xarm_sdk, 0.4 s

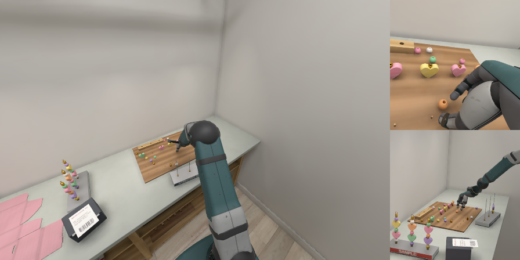R 719 -57 50, 19 29 -94, 85 -53 0, 15, tips 15 26 124, 15 69 125, 6 43 74. Base. Camera 20 135 717, 74 -35 -57, -43 -90 0
arm.set_servo_cartesian([718.9, -57.2, 50.0, 179.8, -20.2, 57.9])
arm.set_gripper_position(135)
arm.move_thumb(15.3, 25.6, 124.1)
arm.move_index(15.5, 68.6, 125.2)
arm.move_middle(6.3, 43.2, 73.7)
base.move(0.0, 0.0, 0.0)

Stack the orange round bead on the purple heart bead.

arm.set_servo_cartesian([736.3, -56.6, 24.1, 179.8, -20.3, 58.0])
arm.set_gripper_position(133)
arm.move_thumb(15.2, 25.7, 124.2)
arm.move_middle(6.2, 43.2, 73.3)
base.move(0.1, 0.0, 0.0)
